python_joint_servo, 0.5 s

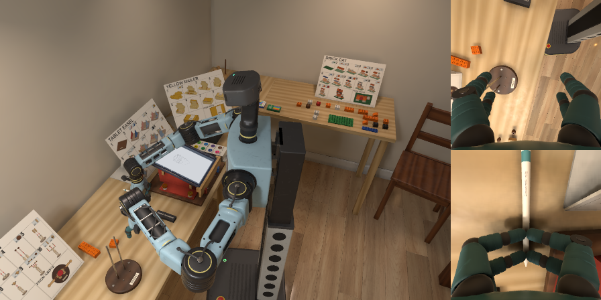R joints 65 10 -84 50 66 -81 147, 554 -104 1, -3 -10 -99, -25 -96 11, 0, tips 19 -7 109, 19 8 109, -19 8 109, -19 -8 108. L joints 86 78 -80 122 100 -89 41, 393 269 232, -1 -17 -98, -100 7 0, 107, tips 19 61 131, 19 -61 131, -19 -61 131, -19 62 131. Torso joints 711. Base. Camera 57 952 1212, 6 -77 -64, -100 -9 1
right.servo_j([1.134, 0.173, -1.460, 0.875, 1.153, -1.408, 2.563])
right.gripper.move(0.000)
right.move_thumb(0.019, -0.007, 0.109)
right.move_index(0.019, 0.008, 0.109)
right.move_middle(-0.019, 0.008, 0.109)
right.move_ring(-0.019, -0.008, 0.108)
left.servo_j([1.501, 1.355, -1.393, 2.131, 1.746, -1.554, 0.714])
left.gripper.move(0.107)
left.move_thumb(0.019, 0.061, 0.131)
left.move_index(0.019, -0.061, 0.131)
left.move_middle(-0.019, -0.061, 0.131)
left.move_ring(-0.019, 0.062, 0.131)
torso.move(0.711)
base.move(0.000, 0.000, 0.000)

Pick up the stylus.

right.servo_j([1.162, 0.211, -1.440, 0.956, 1.160, -1.465, 2.591])
right.move_thumb(0.019, -0.001, 0.104)
right.move_index(0.019, -0.002, 0.101)
right.move_middle(-0.019, -0.002, 0.101)
right.move_ring(-0.019, 0.001, 0.101)
left.move_thumb(0.018, 0.062, 0.131)
